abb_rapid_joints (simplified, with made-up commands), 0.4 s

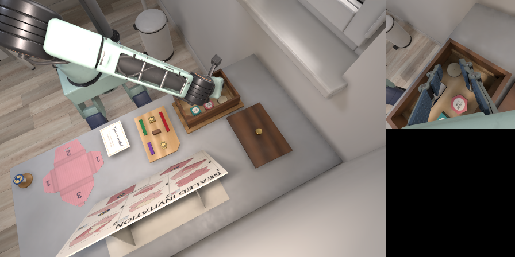R joints -5 45 43 101 12 49 73, 304 415 72, -46 41 -79, 66 75 1, 41. Torso joints 268. Base. Camera 718 195 748, -39 10 -92, 44 89 -9
MoveAbsJ [-5.5,45.1,42.6,101.3,11.9,49.1,72.6], v10, fine, tool0;
g_MoveTo 40.5;
Set_torso [268.3];
Set_base [0.0,0.0,0.0];

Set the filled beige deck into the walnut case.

MoveAbsJ [10.8,34.7,46.7,114.0,21.4,46.7,68.4], v300, fine, tool0;
g_MoveTo 29.5;
Set_base [0.1,0.1,0.0];
